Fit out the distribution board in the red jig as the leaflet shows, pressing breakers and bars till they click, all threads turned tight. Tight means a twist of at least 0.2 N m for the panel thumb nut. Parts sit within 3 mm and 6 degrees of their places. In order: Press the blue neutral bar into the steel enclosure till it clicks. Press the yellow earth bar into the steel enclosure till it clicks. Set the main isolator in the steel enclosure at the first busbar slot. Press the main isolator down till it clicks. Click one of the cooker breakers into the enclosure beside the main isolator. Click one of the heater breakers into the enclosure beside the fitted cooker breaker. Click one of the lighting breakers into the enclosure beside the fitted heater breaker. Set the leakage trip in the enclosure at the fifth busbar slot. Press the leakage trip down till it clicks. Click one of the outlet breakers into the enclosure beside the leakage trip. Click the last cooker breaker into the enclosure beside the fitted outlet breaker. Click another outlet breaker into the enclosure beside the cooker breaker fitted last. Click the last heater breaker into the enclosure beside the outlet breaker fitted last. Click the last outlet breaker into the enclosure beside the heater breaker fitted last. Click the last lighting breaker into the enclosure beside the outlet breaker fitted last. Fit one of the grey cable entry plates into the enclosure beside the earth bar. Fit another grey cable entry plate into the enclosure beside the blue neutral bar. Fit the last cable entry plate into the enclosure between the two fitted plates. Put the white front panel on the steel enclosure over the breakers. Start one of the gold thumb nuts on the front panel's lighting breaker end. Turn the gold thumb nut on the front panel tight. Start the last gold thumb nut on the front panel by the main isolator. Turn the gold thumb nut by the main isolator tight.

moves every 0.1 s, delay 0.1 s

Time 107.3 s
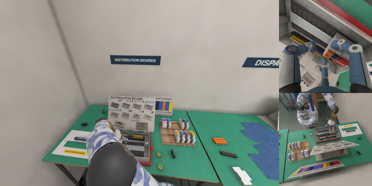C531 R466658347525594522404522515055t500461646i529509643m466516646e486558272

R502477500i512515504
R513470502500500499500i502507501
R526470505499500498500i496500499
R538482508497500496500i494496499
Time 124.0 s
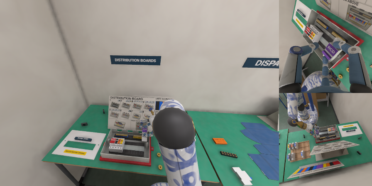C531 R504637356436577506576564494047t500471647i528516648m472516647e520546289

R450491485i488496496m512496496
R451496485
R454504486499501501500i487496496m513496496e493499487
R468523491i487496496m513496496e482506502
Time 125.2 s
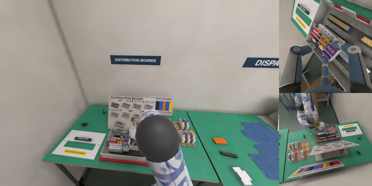C531 R475651347436577505576564493045t500471647i528514647m472514647e509548284

R500500500i483498494m518497494
R497503500500501501500i482498494
R494507500m519497494
R496509499i481498494
R499509499500501500500m520497494
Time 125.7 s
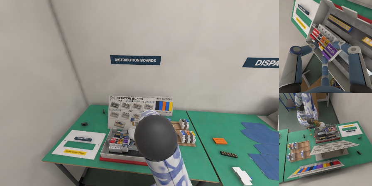C531 R474653347435576506576565493045t500471647i528515647m472514647e508549284

R501505500m520497493
Ri480497493m521497493
R500500500
Rm522497493
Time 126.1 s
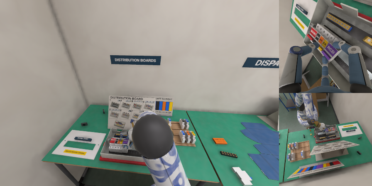C531 R473656347435576506575565492045t500471647i527515647m472515647e507550286

Ri479497493
Rt500497500i482498493m520499493
R501498500t500491500i487501495m515502494
Rt500486500i493505496m509505495
R500498500t500487500i496506496m505507496
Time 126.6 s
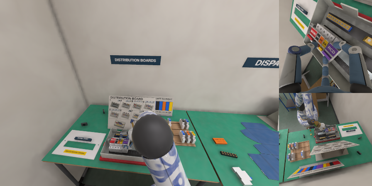C531 R474656347435576506575565492051t500465647i528517647m473517646e507550286

R500497500i497505497m503506497
Ri499503498m501504498
R501498500501500500500i500503499m501504499
R499498500505499499500i501503500m500503500
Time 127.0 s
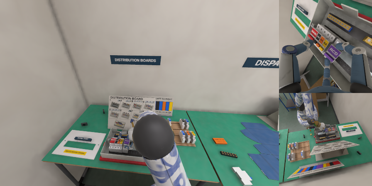C531 R473655347435576507575565492064t500455647i529524644m471524644e507549285

R498497499509499498500i504500500m499503500
R497497499510500497500i506499502m498502501
R497497500511500497500i508497502m497501501
R497498500511499498500i507498502m496501501
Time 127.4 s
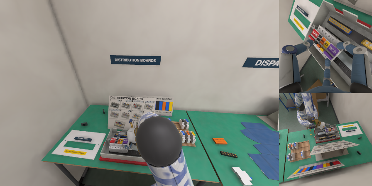C531 R472654347437576516577563501069t500455647i533524645m468527645e509547281

R497498499510499498500m496500501
Rm496498501
R499499500502500499500m497497501
Rm497495501
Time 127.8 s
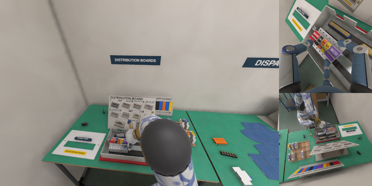C531 R472653347439576523579561509074t500455647i539522646m463526646e512545278

hold
R500500500m499498500
R500504500
R500508500500501501500
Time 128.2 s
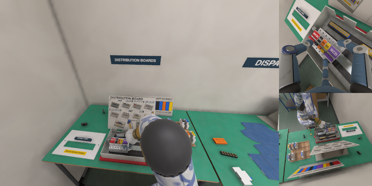C531 R471653347439576524579561509074t500455647i539522646m461522647e512545277

R500509500
R500510500e489506505
R499511501m498505501
R498512501m495508502
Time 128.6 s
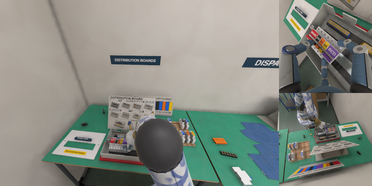C531 R472657347439575524579561508069t500455647i539522646m465514644e509546279

Rm493513503
R498507501m490518505
Rm487521505
Rm485524505
Rm483527505
Rm481529505
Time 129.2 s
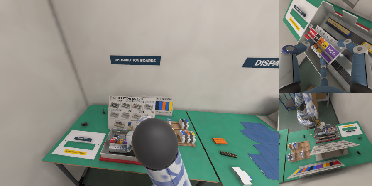C531 R472658347439575523579561507066t500455647i539522646m469509643e507547281

Rm479531504
Rm478533503
R498509501m476535502
R497510501m475537501
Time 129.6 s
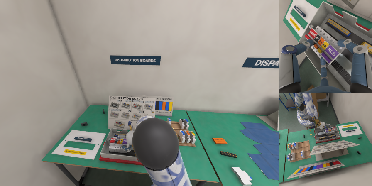C531 R472657347439575523578562507067t500455647i539522646m467510644e507547281

Rm475538500
Rm474540499
Rm473541499
Rm473542498
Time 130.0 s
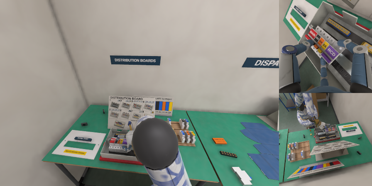C531 R471657348439576523578562507067t500455647i539522646m467511645e507547281

Rm472544497
R498507500m472545496
R498504500m471546495
R499502500m470544495
R501497500m471544494
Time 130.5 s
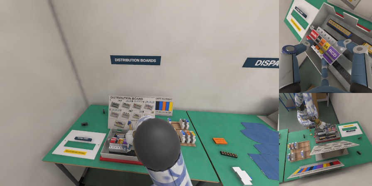C531 R471656347438575523578562507070t500455647i539522646m465517645e508547280

R501487499m472541493
R505477500502496499500t500504499i497498500m493513501
R516472505502487499500t500505500i496498500m504492501
R528474511502478498500i496498500m506481502
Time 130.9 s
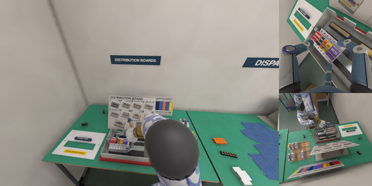C531 R473648347438576521578561511087t500457647i538522646m449545645e514544276

R538486514501471496500m506485501
R543497516500467495500t500501500m506491500e486520544
R545503517500466495500m510492500e488526550
R545504516500465496500t500506499i492495499m506496500e496529550
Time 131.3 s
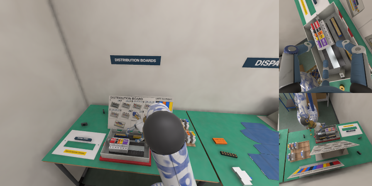C531 R489643353439579494570557544070t500460647i535520646m459524647e514547287

R545503516500465496500t500500499i500499500m500499500e502530548
R544503516500465495500t500499500i501500500m502498500
R543503516500465495500
R543503516500466496500
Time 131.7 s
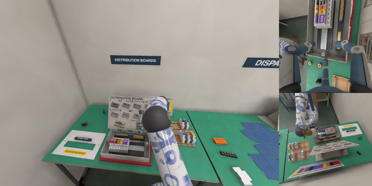C531 R508645359455582465541553574064t500461646i533519646m463521647e514560306

R542503515500467496500
R542503514500466495500m501500500
R542503515500465495500e506525521
R541503515500466495500e504522517
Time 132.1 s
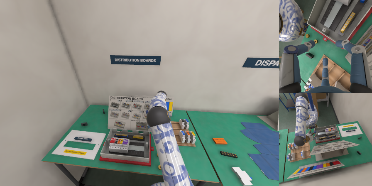C531 R528646365483584448502553585064t500460647i534520646m465520647e519571320

R541504514501466495500e503517512
R541504514501466495500e501511507
R540503515501465495500e499507504
R537503517501465495500e497502501
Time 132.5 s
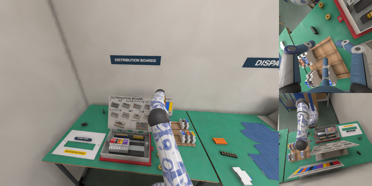C531 R547647372515584448462554576064t500460647i534520646m465520647e521579325

R532503521502466496500e495500498
R528502525503465497500
R523502530504465497500
R520502532504465498500
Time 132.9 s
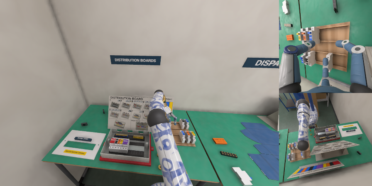C531 R561649382541584464432554548064t500460647i535520646m465520647e520580326

R518502534504465498500
R516503532504468498500
R511504524504476499500
R506506515503485500500
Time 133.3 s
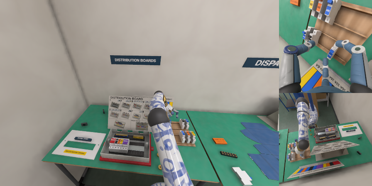C531 R569650397554584491417555513064t500460647i535520646m465520647e520577325

R503504507502492500500
R500501502
hold
hold
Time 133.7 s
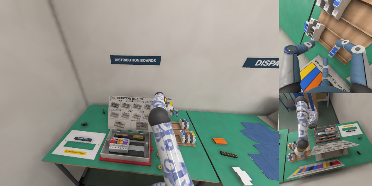C531 R570651400554584498416554506064t500460647i535520646m465520647e521576324

R498506502
R497512503499501500500
R497515502
R499514501t500503500i498499500m503499500
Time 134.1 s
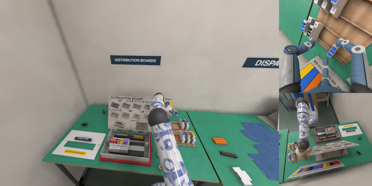C531 R570655400555584497416555506064t500460647i535520646m465520647e521578325

R500510500t500508500i493496500m507496500
R500506500t500501500i498499500m502499500
R500503500t500505499i493497499m506496499
Rt500504500i497499500m503498500
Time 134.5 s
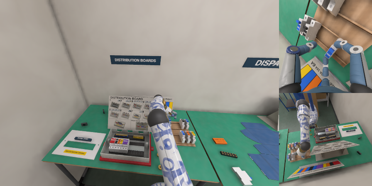C531 R569659400554584497416555506055t500464647i531517646m469518647e520580326

Ri496498500m504497500
Rt500504500i501501500m500501500
Rt500501499i497499499m503499499
Rt500503499i493496498m508496498
Rt500506498i488494497m512493496
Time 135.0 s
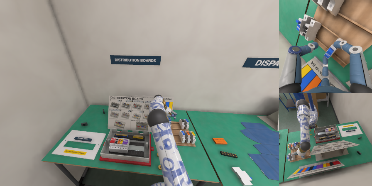C531 R569659400554584497416555506050t500470646i530517646m470517647e520580326

R500498500t500506498
R500488499i489495497
R498478497
R490476487e490482485
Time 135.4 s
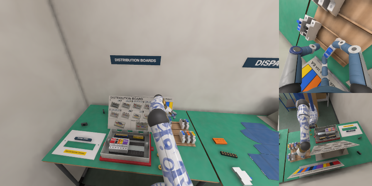C531 R569657400554584497416555506042t500475644i528513646m472512646e520579325

R480480475e482475476
R472486466i490498497e480471470
R469491463e480472468
R466492462e481476467
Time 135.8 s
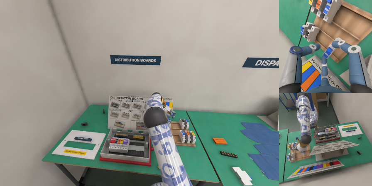C531 R562648391554584498416554506041t500476644i528512646m472512646e514569316

R462493464e483479468
R460493467e485483471
R458493471e487487474
R456493474499501501500e488491477
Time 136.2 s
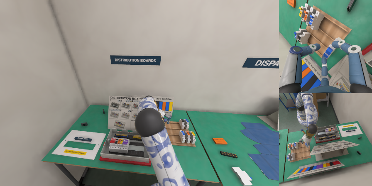C531 R546645376555584498417555506041t500476644i528512646m472512646e507559302

R454493476
R453493477499501500500
R453493478
R453492479499501500500
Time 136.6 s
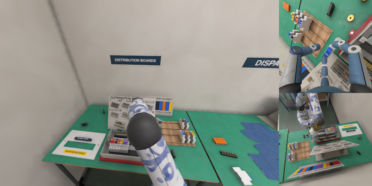C531 R527642365554584497416554507041t500476644i528512646m472512646e502555292

R453492478
R454493478e487502486
R454493478e485503487
R453495478499501500500
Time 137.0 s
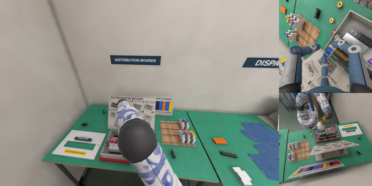C531 R506638355555584497417555507041t500476644i528512646m472512646e497555285

R457501480
R469519486
R482535492500501501500
R492535497500501501500
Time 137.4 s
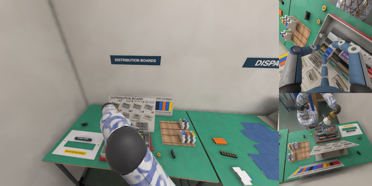C531 R489641347555584496417555508041t500476644i528512646m472512646e491558282

R498526499
R500513500
hold
hold
